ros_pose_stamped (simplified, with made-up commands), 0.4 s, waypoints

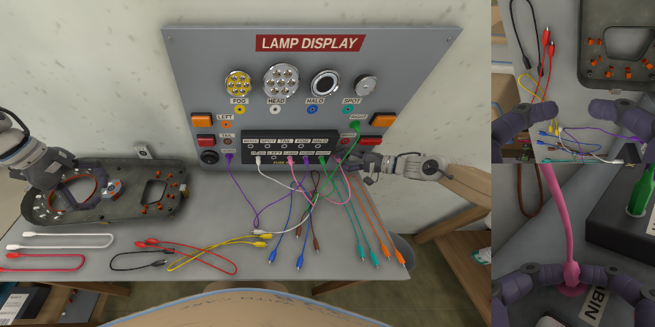R 551 -338 942, 54 72 -43, 9 45 89, 9, tips 0 -14 129, 0 11 129. L 320 351 1071, 3 -30 -95, 99 12 0, 26, tips 0 22 130, 0 -21 130. Base. Head 0 50. Camera 86 1 1470, 64 0 -77, 0 -100 0
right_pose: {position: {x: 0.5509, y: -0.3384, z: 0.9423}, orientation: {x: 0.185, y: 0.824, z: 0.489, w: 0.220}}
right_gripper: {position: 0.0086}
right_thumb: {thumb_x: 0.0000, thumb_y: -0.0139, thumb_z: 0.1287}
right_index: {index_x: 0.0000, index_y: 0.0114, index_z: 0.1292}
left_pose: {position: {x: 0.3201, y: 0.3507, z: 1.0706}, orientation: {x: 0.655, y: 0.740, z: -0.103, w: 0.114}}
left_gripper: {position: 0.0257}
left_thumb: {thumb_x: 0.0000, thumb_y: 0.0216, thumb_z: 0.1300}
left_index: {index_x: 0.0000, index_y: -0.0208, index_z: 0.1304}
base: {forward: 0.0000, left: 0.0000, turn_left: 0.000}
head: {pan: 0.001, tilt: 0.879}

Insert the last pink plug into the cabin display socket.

right_pose: {position: {x: 0.5496, y: -0.3389, z: 0.9421}, orientation: {x: 0.186, y: 0.823, z: 0.488, w: 0.221}}
right_gripper: {position: 0.0000}
right_thumb: {thumb_x: 0.0000, thumb_y: 0.0034, thumb_z: 0.1173}
right_index: {index_x: 0.0000, index_y: -0.0155, index_z: 0.1091}
left_pose: {position: {x: 0.3239, y: 0.3502, z: 1.0696}, orientation: {x: 0.655, y: 0.740, z: -0.104, w: 0.113}}
left_thumb: {thumb_x: 0.0000, thumb_y: 0.0218, thumb_z: 0.1301}
left_index: {index_x: 0.0000, index_y: -0.0209, index_z: 0.1304}
base: {forward: 0.0003, left: 0.0000, turn_left: 0.001}
